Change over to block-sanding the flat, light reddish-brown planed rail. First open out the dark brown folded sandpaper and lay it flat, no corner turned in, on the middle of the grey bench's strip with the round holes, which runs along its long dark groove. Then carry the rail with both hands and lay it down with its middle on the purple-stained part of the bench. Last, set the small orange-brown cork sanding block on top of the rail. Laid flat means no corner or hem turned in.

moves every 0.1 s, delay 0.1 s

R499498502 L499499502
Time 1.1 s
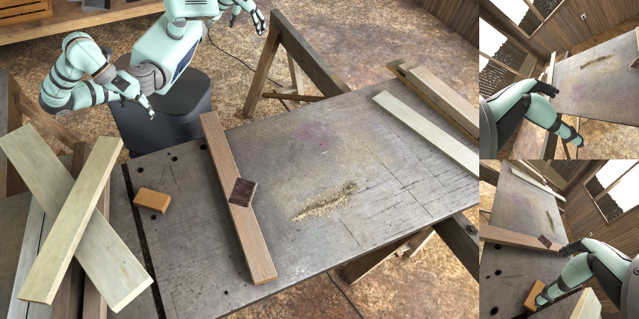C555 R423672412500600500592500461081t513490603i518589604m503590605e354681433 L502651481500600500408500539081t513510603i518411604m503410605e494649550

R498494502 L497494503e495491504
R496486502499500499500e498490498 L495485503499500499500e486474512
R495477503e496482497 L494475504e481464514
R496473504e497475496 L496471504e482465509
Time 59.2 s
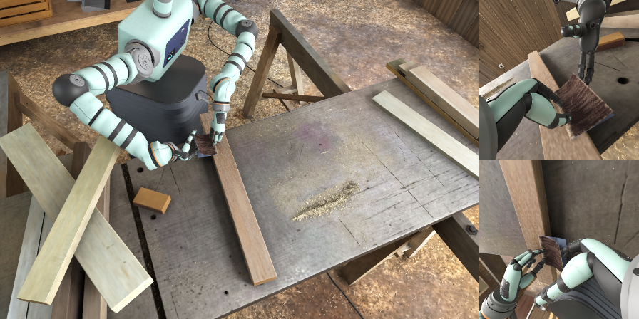C555 R458728428554500584500600500081t513489603i517590604m503590606e379660419 L472741440467594491471499596009t513476604i513445605m505464561e504691537

R515503510503500498500
R514503510
R510502508499500501500
R508501506
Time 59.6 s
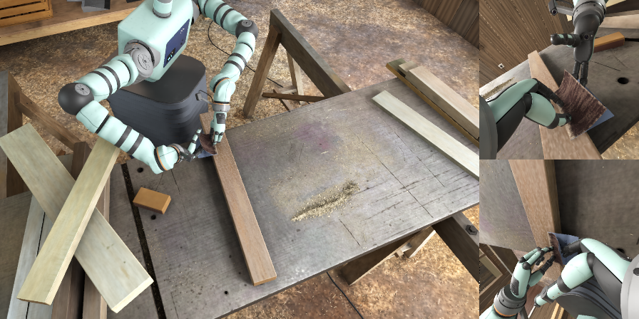C555 R464729432554491584505600507081t513489603i517590604m503590606e382665416 L472741440467594491471499596009t513476604i513445605m505464561e504691537

R507500505
R504500504499500500500
hold
Ri501499500
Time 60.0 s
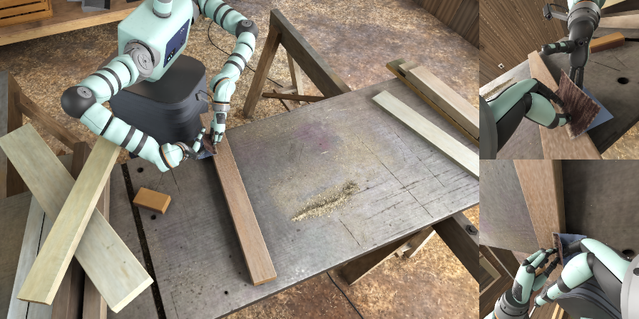C555 R467730434554493584504600506081t513489603i517590604m503590606e383666415 L472741440467594491471499596009t513476604i513445605m505464561e504691537

hold
hold
hold
hold
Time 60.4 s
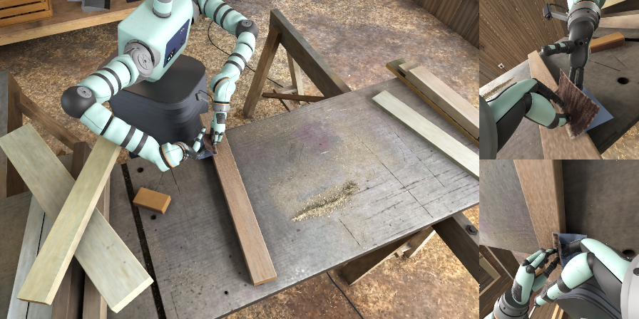C555 R467730434554493584504600506081t513489603i518589604m503590606e383666415 L472741440467594491471499596009t513476604i513445605m505464561e504691537

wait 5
Ri500499500
Ri500497501
Ri500496501
Ri500495501
Ri500495501
Ri500496501
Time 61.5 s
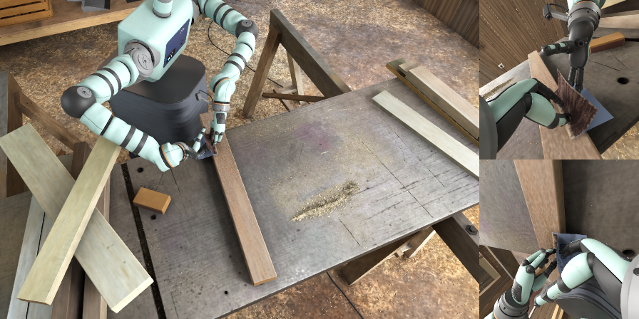C555 R467730434554493584504600506081t513489603i518585605m503590606e383666415 L472741440467594491471499596009t513476604i513445605m505464561e504691537

Ri499495502
Ri499495502
Ri500496501
Ri500498500
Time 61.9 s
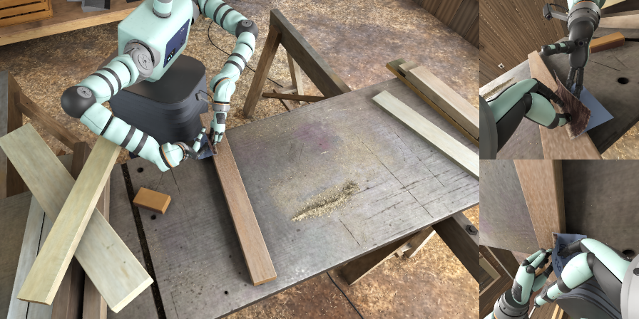C555 R467730434554493584504600506081t513489603i517579607m503590606e383666415 L472741440467594491471499596009t513476604i513445605m505464561e504691537

Ri501505499
Ri501509498
Ri501509498
R499498501i500506498
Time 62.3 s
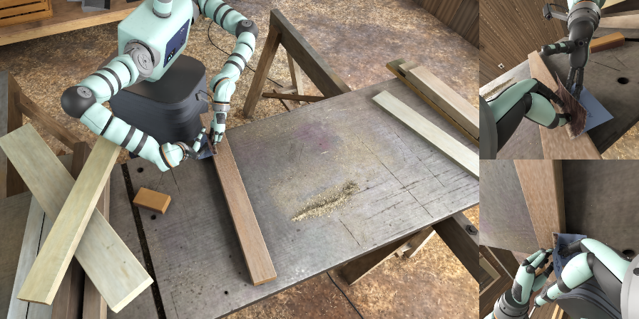C555 R467730434554493584504600506081t513489603i518586605m503590606e383666415 L472741440467594491471499596009t513476604i513445605m505464561e504691537

R492497497498500501500i500504498
R484497492497501502500i500503499
R478497491494501505500i500502500
R475497491490502507500i500501500
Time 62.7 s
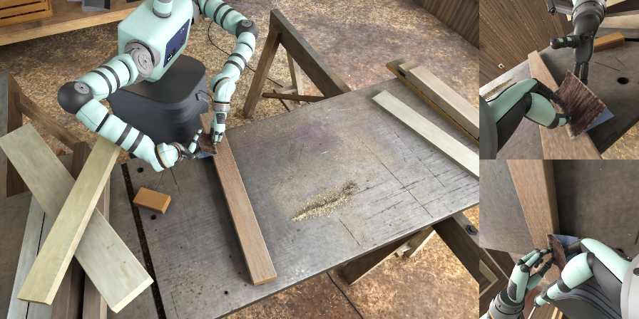C555 R461729431555499584500600501081t513489603i518590604m503590606e380661418 L472741440467594491471499596009t513476604i513445605m505464561e504691537

R477497491488502507500
R480497493489501507500
R488497496493501505500
R496498500
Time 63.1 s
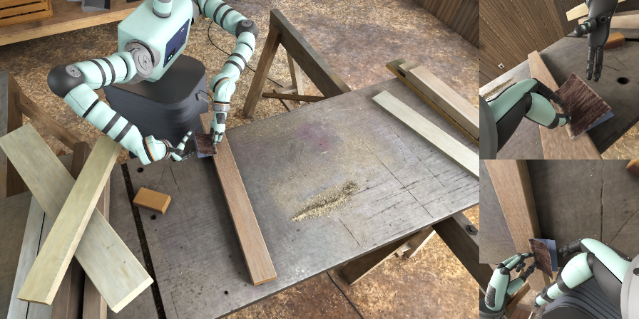C555 R453729427556516581491599486081t513489603i518589604m503590606e377654423 L472741440467594491471499596009t513476604i513445605m505464561e504691537

hold
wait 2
Rm500497500
Ri498500500m500481497
Ri497500500m500459484
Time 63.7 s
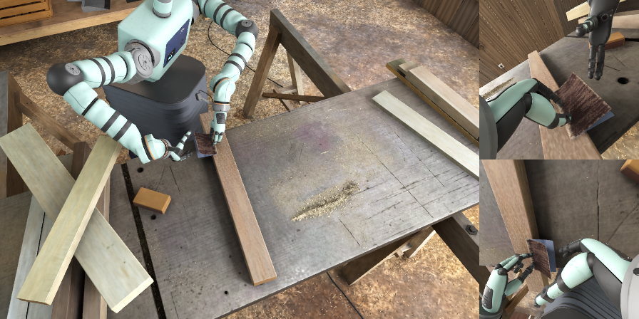C555 R452729427557517581490598486081t513489603i518589604m503588606e377653424 L472741440467594491471499596009t513476604i513445605m505464561e504691537

Ri496500500m501453465
Ri497500500m502467462
Ri498500500
hold
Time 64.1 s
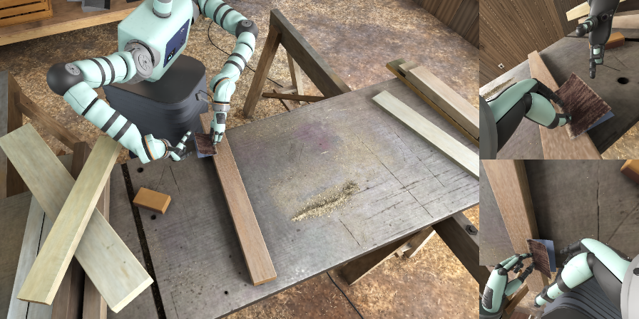C555 R453729427556517581490598486061t513489603i513589604m505537567e377653424 L472741440467594491471499596009t513476604i513445605m505464561e504691537

Rm500500495
Rt500502501i500498501
R499500501500500501500t500507501i500493501
R499503501500501502500t500512501i500489501
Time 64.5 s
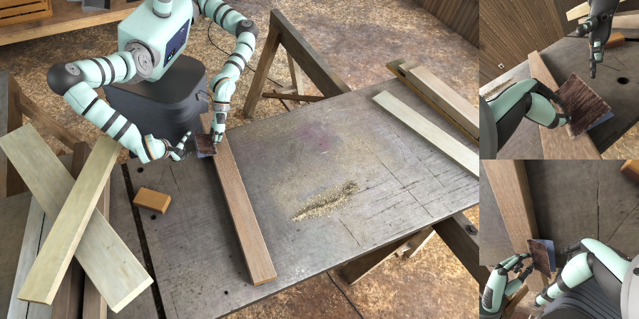C555 R452730427556518581489598486058t513491604i513586605m505537562e377653424 L472741440467594491471499596009t513476604i513445605m505464561e504691537

R500504501500501503500t500512501i500489501
R500504502500501503500i500487500
R500504502500501503500t500506499i500487500
R500504502501501503500t500504498i500489500
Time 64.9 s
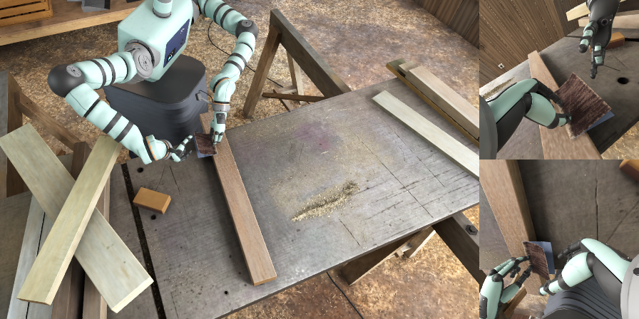C555 R453732427557520580485598486037t513504605i513570605m505537562e378654423 L472741440467594491471499596009t513476604i513445605m505464561e504691537

R500505501501501503500t500507499i500488500
R500506501500501504500t500510500i500490500
R500507502500501505500t499511500i499495500
R500507502500501505500t499511500i499496500
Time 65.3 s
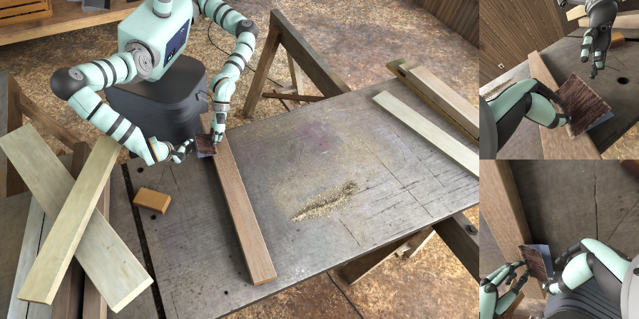C555 R453736427557523579479597488022t513513605i513559605m505537562e379656421 L472741440467594491471499596009t513476604i513445605m505464561e504691537

R501507502500502505500t500500499i500497500
R501507502501502504500t501508498i502488497m500500499
R500506502501501503500t500502500i500499500m500500501
R500504502500501503500t500503500
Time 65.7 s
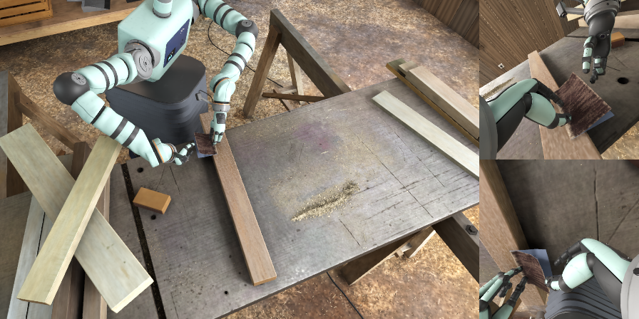C555 R453740428557525578472596489011t513520604i514551604m505537562e380658419 L472741440467594491471499596009t513476604i513445605m505464561e504691537

R500502502500501503500i499502500m500500501
R499502501500500502500t501510498i501490497m500500498
R500503501500500502500t500502500i500502500m501500500
R500503501500501502500
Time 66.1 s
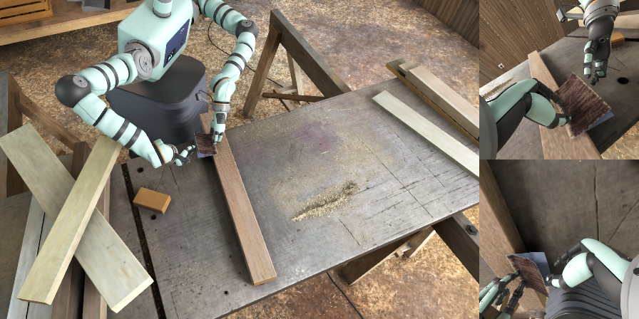C555 R453741428557527578469595490007t513524603i514550604m505537562e381659419 L472741440467594491471499596009t513476604i513445605m505464561e504691537

Rm500500501
hold
hold
R503500504t500503500i500496500
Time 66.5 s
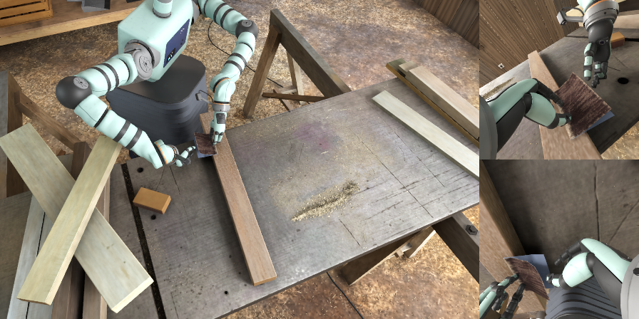C555 R453742428557528577468594490012t513523604i513557605m505537562e381660418 L472741440467594491471499596009t513476604i513445605m505464561e504691537

R506501506i500497500
R507501507t501512497i502488497m500500498
R507499507t500500501i500499500m500499500
R507498507t501507498i501492497m500500499
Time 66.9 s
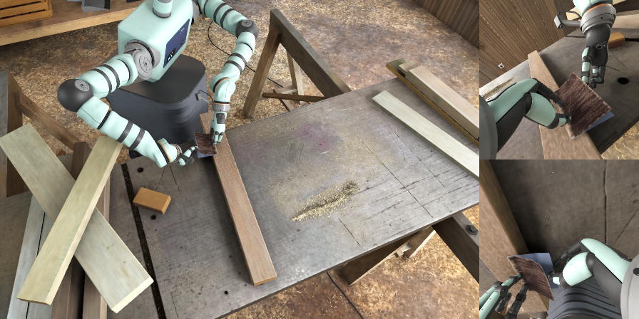C555 R457743430557528577468594490000t514530603i514549604m505537561e382662417 L472741440467594491471499596009t513476604i513445605m505464561e504691537

R506498507t499496502i498504502m500500501
R503499505t500501500i500499500
Rt500504499i500497499m500500498
Ri501494498
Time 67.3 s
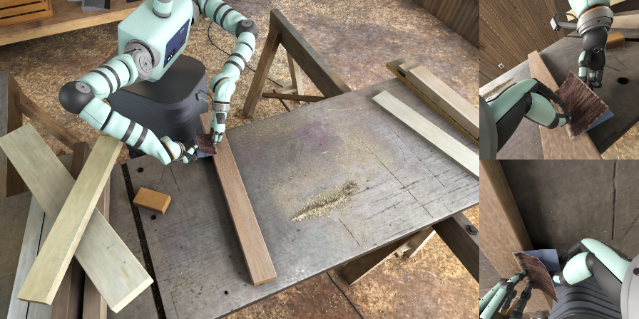C555 R458743432557528577468594490002t513528604i513550605m505537562e383663417 L472741440467594491471499596009t513476604i513445605m505464561e504691537

Rt500503500i500498500m500500497
Rt500499501i500502501m500500497
Rt499497501
Rt500502500i500498500
Rt500506498i501494498m500500498
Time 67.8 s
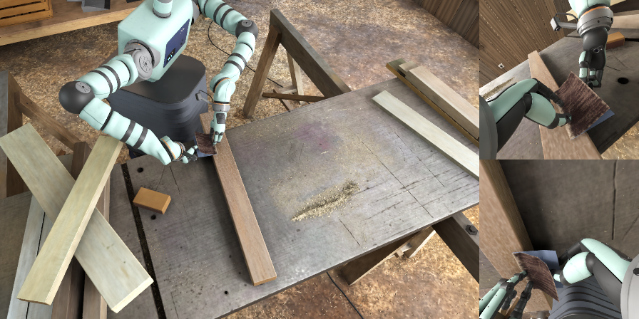C555 R458743432557528577468594490000t513531604i514547604m505537558e383663417 L472741440467594491471499596009t513476604i513445605m505464561e504691537

Rt501508497i501493497m500500497
Rt500507498i501494498
Rm500500498
Rm500501498
Ri501494498
R500498501i501493498
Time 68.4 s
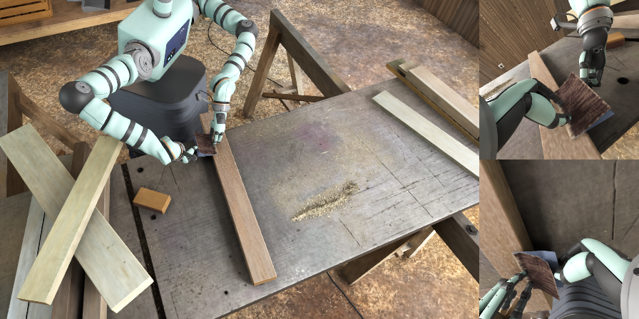C555 R458743432557528577468594490000t513534603i514545604m505537554e383663417 L472741440467594491471499596009t513476604i513445605m505464561e504691537

Rm500500499
Rt500507497
Rt500508497i501493497
L500497502499501499500
L501492502498505497500t499502500i500498500m500500501
L501486502498509495500t499505500i500496500
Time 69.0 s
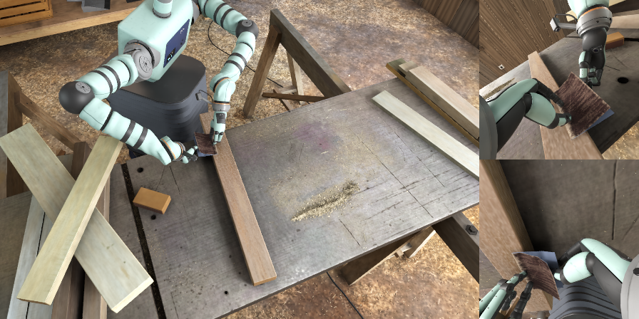C555 R458743432557528577468594490000t513534603i514544604m505538553e383663417 L472741440468594490473501596009t513476604i513445605m505464561e504691537

L500483503497512492500t500506500i500495500
L499483504496514491500t500505500
L499486504495514491500
R499498501500500501500 L499488503495514490500e501496501
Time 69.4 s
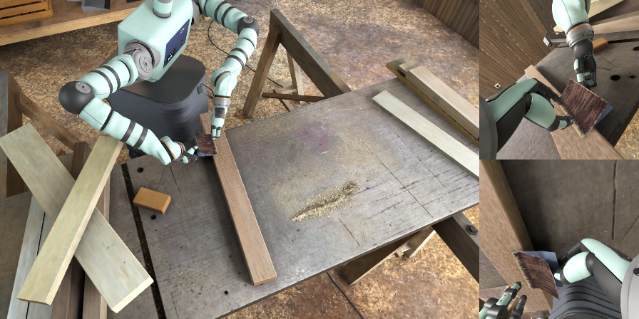C555 R458743432557528577468594490000t513534603i514544604m505538553e383663417 L473734441478597491492508599017t513481604i513440605m505464562e505688538

R500497501499500502500 L499489503496515490500e500496500
R500496502499500503500 L498489503496515490500
R500495502499500503500 L498489504496515490500
R500495501499500503500 L498488504496515491500
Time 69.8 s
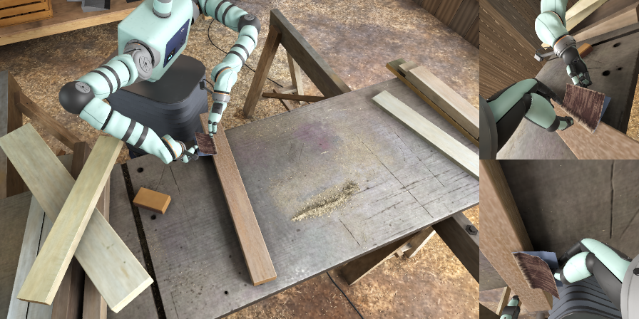C555 R459742432556531577464593489000t513534603i514544604m505538553e383663417 L473729442492599487519514597018t513482604i513439605m505464562e506686539

R500495501499500503500 L498489503495515491500
R501494502499500504500 L498489503495515490500
R501494502498500505500 L498490504496514490500
R500494502498500505500 L498490503496514490500
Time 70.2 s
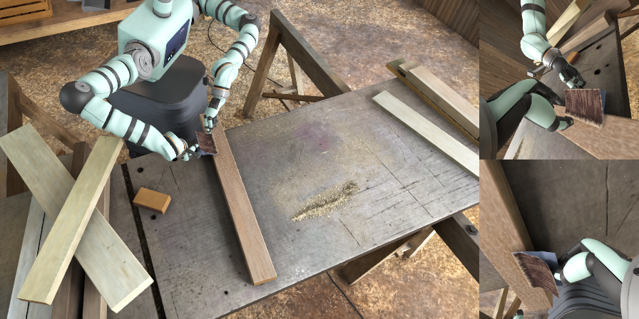C555 R459741432554536576458590487000t513534603i514544604m505538553e383663416 L472725443504598481543516589018t513482604i513439605m505464562e507686540

R501493502498499505500 L497492503496515491500
R501493501498500505500 L495494503496515491500
R501493501498500505500 L493495502495515490500
R501493502498500505500 L492496501495515490500
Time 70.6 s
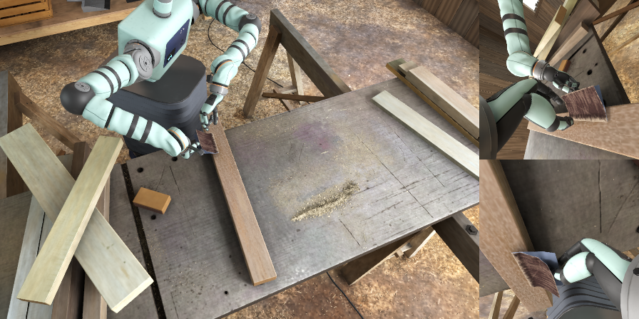C555 R459739432551541575452586485000t513534603i514544604m505538553e384663416 L471723443512596474562514577018t513482604i513439605m505464562e507687540

R502494502499500505500 L492498501496515490500
R501494502499500505500 L492498502496515490500
R501494501498500505500 L492498502496514491500
R501494502498500505500 L492498502496514491500
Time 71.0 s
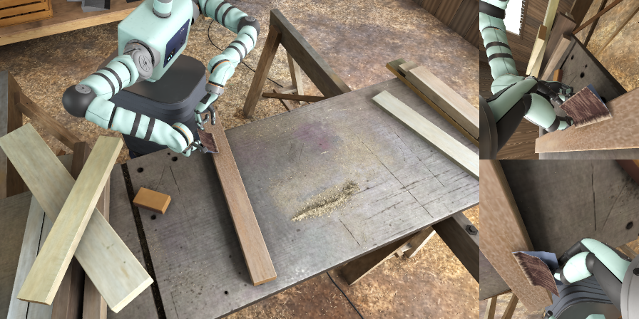C555 R460737433547548574444581483000t513534603i514544604m505538553e385665415 L468722443519591463581506558018t513482604i513439605m505464562e505689538

R501495502499500504500 L492498501495515490500
R501496502499500503500 L492498501495515490500
R501496502 L493498501496514491500
R500496502499500502500 L494497502497512492500
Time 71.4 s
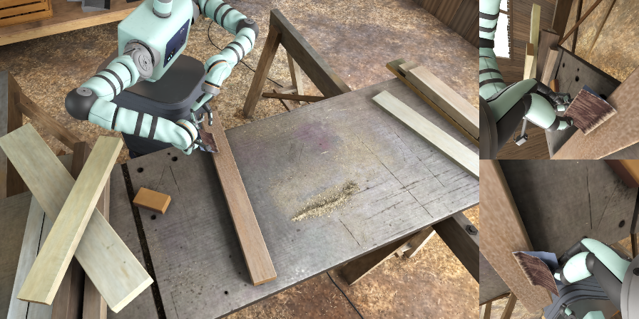C555 R461736433545551574441578482000t513534603i514544604m505538553e386667414 L465722442523585453592498540018t513482604i513439605m505464562e504690537

R500496501 L495498502497509494500
R500497501500500502500 L497498501498505496500
hold
L499499502500501500500
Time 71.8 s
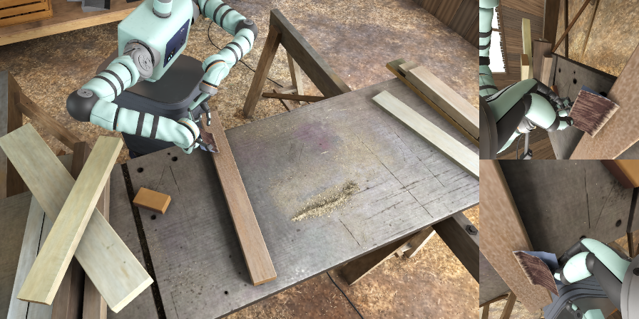C555 R461735433543553573438576481000t513534603i514544604m505538553e386668414 L464721442524582448595491529018t513482604i513439605m505464562e503690536

L499499502
hold
hold
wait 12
L495505499502500494500t500494500i500505500
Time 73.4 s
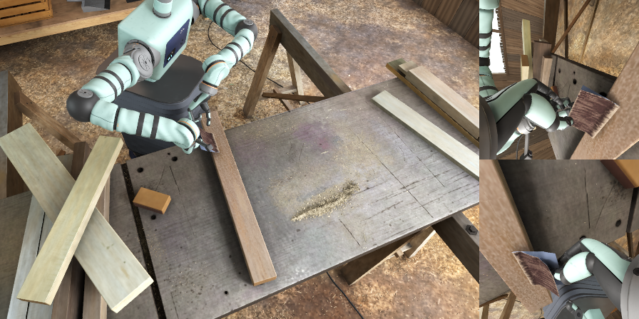C555 R461735433543553573438577481000t513534603i514544604m505538553e387668414 L464722442523582448595492529018t513482604i513439605m505464562e503691536

L492511497503500489500
L494514497503500489500i500505500
L497515497503500491500t501493498i501507498
R500498502 L501511498501500495500t500499500i500502500
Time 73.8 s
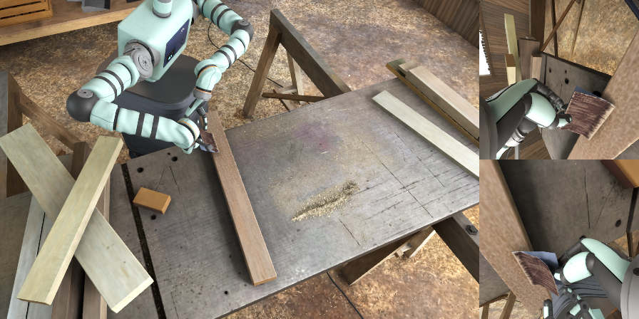C555 R461735433543553573438577481000t513534603i514544604m505538553e387668414 L462728440535580452593476528008t513476604i513445605m505464562e498689532

L504507500500500498500t500496499i500505499
L505505501t500493498i501508498m500500498
L504504500t500502500i500498500m500500501
L502502500t500504501m500500501
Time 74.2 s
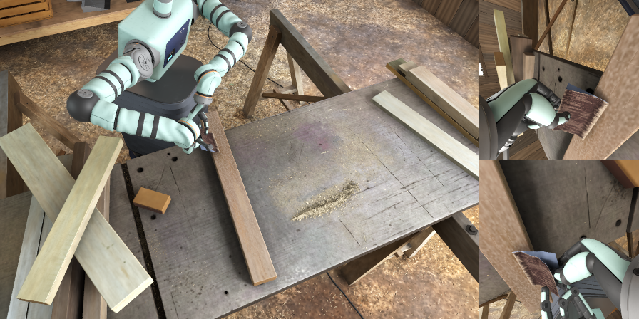C555 R461735433543553573438576481000t513534603i514544604m505538553e387668414 L464731440537580452593474528000t513471603i514452604m505464561e498690532

hold
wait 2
Lt500498500
Lt500495500i500503500
hold
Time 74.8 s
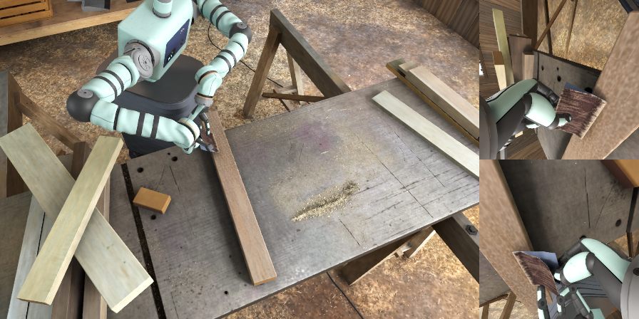C555 R461735433543553573438577481000t513534603i514544604m505538553e387668414 L464732439537580452593474528008t513475604i513445605m505464563e498691532

Lt500496500i500503500
Lt500496500i500503500
Lt500496500i500503500
Lt500496500i500504500
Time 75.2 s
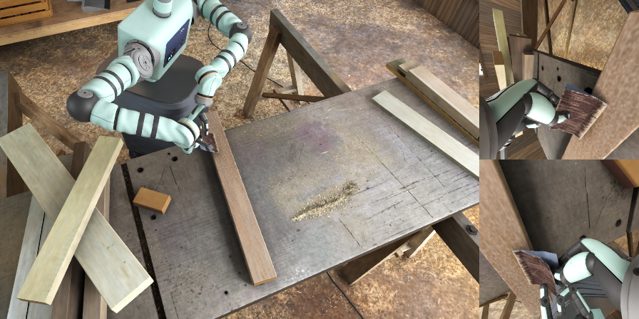C555 R461735433543553573438577482000t513534603i514544604m505538553e387668414 L464732439537580452593474528001t513470604i513449605m505464563e498691532

Lt499496500i500504500
Lt499496500i500504500
Lt500496500i501504500
Lt500496500i500504500
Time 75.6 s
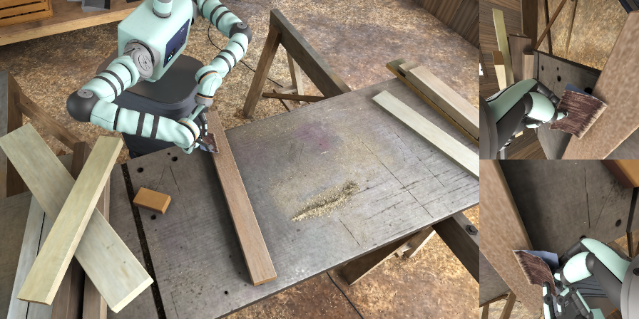C555 R461735433543553573438577482000t513534603i514544604m505538553e387668414 L464732439537580452593474528000t512466605i513453605m505464563e498691532

Lt500495500i500505500
Lt500494499i501506499
Li501507498
Lt500493498i501507498
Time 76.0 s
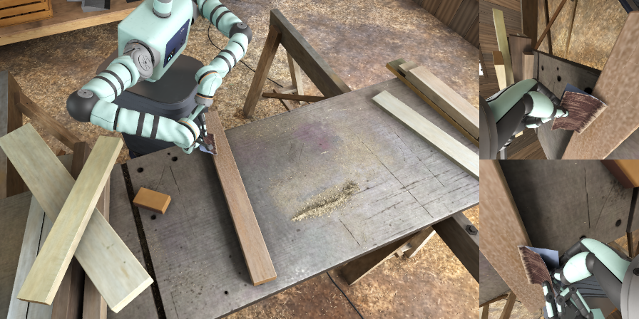C555 R461735433543553573438577482000t513534603i514544604m505538553e387668414 L464732439537580452593474528000t512465606i514454606m505464562e498691532

Lt501488496i502511496m500500498
Lt502484495i503515494m500500497
Lt501483495i503516494
Lm500500497
Lm500500497
hold
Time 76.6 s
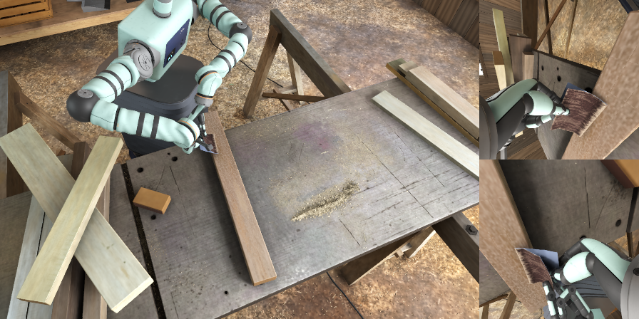C555 R461735433543553573438577481000t513534603i514544604m505538553e387668414 L464732439537580452593474528000t515464606i517454607m505463559e498691532

Lm500500497
R499497501500499499500 L501496502499499502500e503498502
R498493500500499497500 L505490503498499506500m500500497
R497490500501499494500 L509486505497499511500
R496490500503498492500 L511485506495498514500m500500498
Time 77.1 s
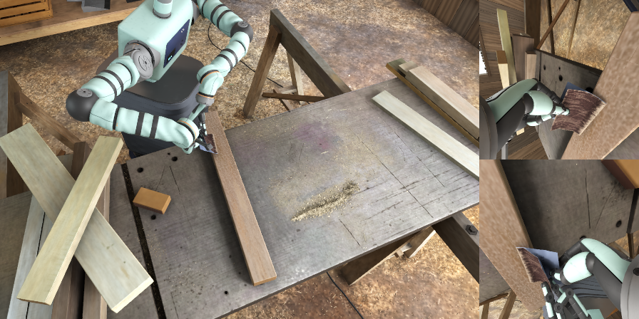C555 R461734433544552574440578481000t513534603i514544604m505538553e386667414 L465730439534580451593478529000t515464606i517454607m505463556e499690533

R495491499503497492500 L512485506494497515500m500500498
R495492498503498492500 L513487506495497516500
R496493499503498492500 L513488505494498516500m500499498
R497494499503497492500 L512489505494498516500
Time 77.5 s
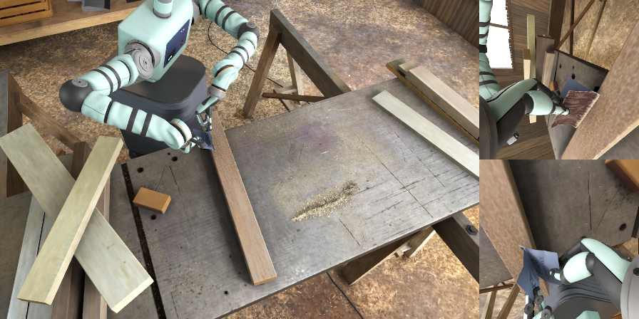C555 R459730432547543577451585483000t513534603i514544604m505538553e383661418 L470725441517582446594502533000t515464606i517454607m505463554e506696540

R496494498503497492500 L512489506494498516500
R496493499503498492500 L511490506493498516500
R497493499503498491500 L511491506493497516500
R498494499503498492500 L511492507494497516500
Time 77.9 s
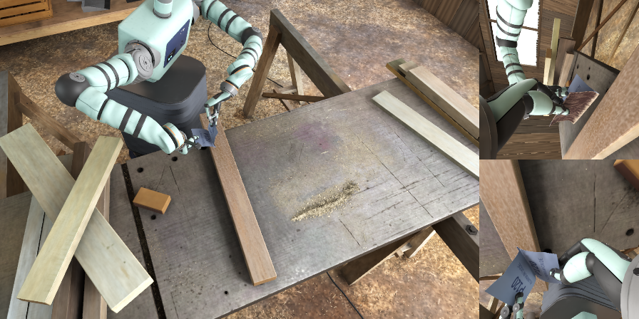C555 R458728431549533581462592485000t513534603i514544604m505538553e381658420 L475720443499579438589529534000t515464606i517454607m505462553e509705546

R498494498503498492500 L510492506494498516500
R499494498503497492500 L510493506493498515500
R499494499504497492500 L509493506492497515500
R499494499504498492500 L508493506492497516500
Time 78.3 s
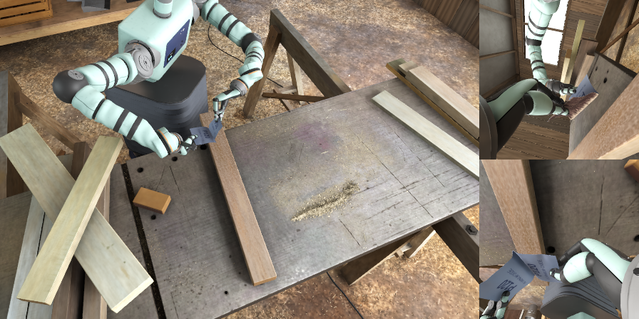C555 R458725430549521585476597489000t513534603i514544604m505538553e380657421 L480717445481568430576555534000t514464606i517454606m505462553e509719553

R500494499503498492500 L508494506493498516500
R501494499504497492500 L507495505493498515500
R501493500504497492500 L507495505492498515500
R501493500504498492500 L506495505492497515500
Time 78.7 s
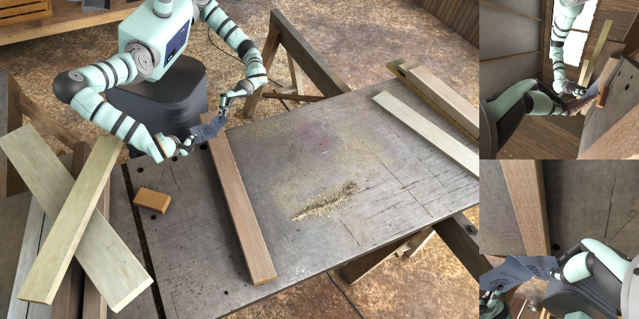C555 R458723429548511587487599494000t513534603i514544604m505538553e380658420 L483715447470556423562573530000t513464606i517455606m505462553e505727555

R502494500504498492500 L505496505492497515500
R502494500504498493500 L504496505493498514500
R502494500503498494500 L504497504494498511500
R502496501502499495500 L502497503495498508500
